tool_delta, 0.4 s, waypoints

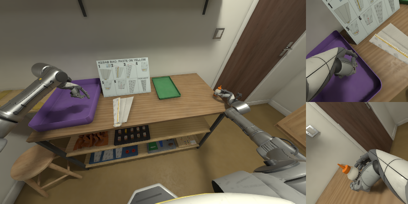R 558 552 688, -61 19 77, 79 15 59, 51, tips 13 17 134, 25 84 136, 7 84 135, -11 84 131. L -474 465 479, 9 94 -34, 1 -34 -94, 0, tips 27 -84 102, 31 -119 131, 5 -43 69, -10 -41 64. Base. Head -14 44. Camera 603, 0 70 72, 100 0 0

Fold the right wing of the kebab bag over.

R500498501500500500499t501501500i500500500m500500500r499500500 L500500500500499500500t500500501i500500500m500500499r500500500 B499500500 E501500
